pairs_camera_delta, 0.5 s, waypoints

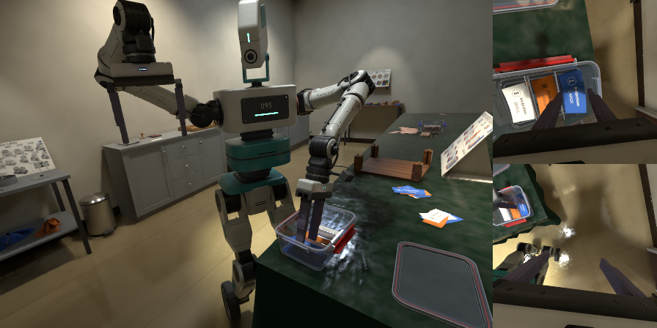R -229 -74 581, 7 95 30, -93 18 -33, 128. L 172 210 653, -15 99 7, -68 -6 -73, 62. Base. Camera 464, -8 -95 -30

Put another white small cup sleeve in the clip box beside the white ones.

L: position x=+4 y=-21 z=-1 grip=-1 | base forward=+0 left=+0 turn_left=+0.0
